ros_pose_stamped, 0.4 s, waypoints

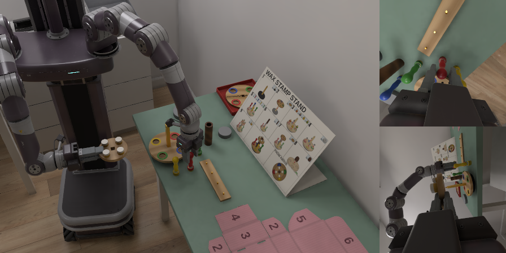R 449 164 168, -13 99 0, -1 0 -100, 11. L 431 485 83, -1 1 -100, 64 -77 -1, 35. Base. Camera 1444 370 1279, -70 8 -71, 11 99 0
right_pose: {position: {x: 0.4492, y: 0.1640, z: 0.1680}, orientation: {x: -0.706, y: -0.044, z: 0.048, w: 0.705}}
right_gripper: {position: 0.0109}
left_pose: {position: {x: 0.4313, y: 0.4850, z: 0.0827}, orientation: {x: -0.941, y: -0.338, z: 0.002, w: 0.007}}
left_gripper: {position: 0.0350}
base: {forward: 0.0000, left: 0.0000, turn_left: 0.000}

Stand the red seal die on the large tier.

right_pose: {position: {x: 0.4493, y: 0.1642, z: 0.1681}, orientation: {x: -0.706, y: -0.044, z: 0.048, w: 0.706}}
right_gripper: {position: 0.0000}
left_pose: {position: {x: 0.4312, y: 0.4851, z: 0.0874}, orientation: {x: -0.941, y: -0.338, z: 0.001, w: 0.010}}
left_gripper: {position: 0.0002}
base: {forward: 0.0001, left: 0.0000, turn_left: 0.000}
